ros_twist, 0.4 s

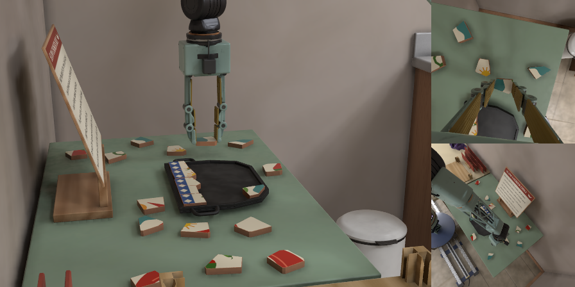R 814 -70 63, 0 0 -100, -60 -80 0, 53. Base. Camera -219 1145 539, 61 -74 -30, -77 -63 -1

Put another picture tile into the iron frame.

twist: {linear: {x: -0.114, y: 0.064, z: 0.022}, angular: {x: -0.01, y: 0.00, z: -1.40}}
gripper: {position: 0.049}
cmd_vel: {linear: {x: 0.000, y: 0.000}, angular: {z: 0.000}}
